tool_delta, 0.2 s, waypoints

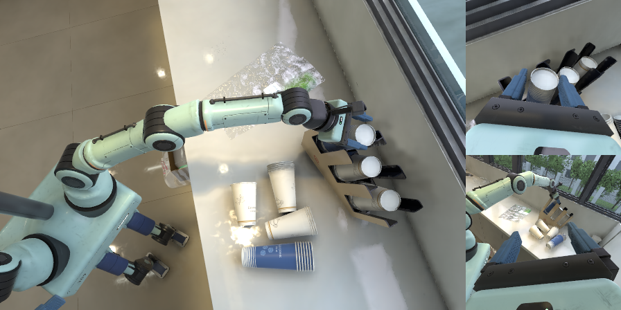R -387 612 -90, 71 16 69, 68 -43 -60, 94. L 250 727 326, 79 61 -3, -24 26 -94, 63. Camera 1009, -10 93 36, 99 10 0

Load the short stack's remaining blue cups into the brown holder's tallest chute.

L501500499500500500490
